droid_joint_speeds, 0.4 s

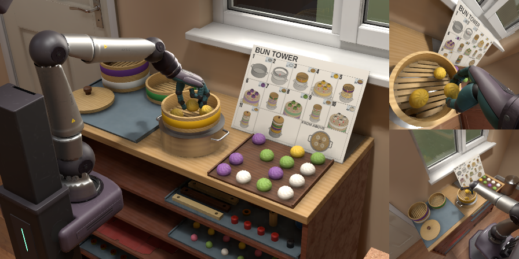R joints 9 -2 -2 111 -29 43 41, 461 -131 168, -6 -7 -100, 80 -60 0, 36, tips 15 19 124, 24 71 126, 7 71 126, -10 41 59, -22 40 54. Torso joints 501. Base. Camera -808 -1115 1045, 68 52 -52, 59 -81 -5

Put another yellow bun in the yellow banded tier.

[0.01, 0.05, 0.00, 0.10, -0.07, -0.13, 0.10, 0.77, 0.000, 0.000, 0.000, 0.000, 0.000, 0.000, 0.000, 0.000, 0.000, 0.000, 0.000, 0.000, 0.000, 0.000, 0.000, 0.000, 0.000, 0.000, 0.000]
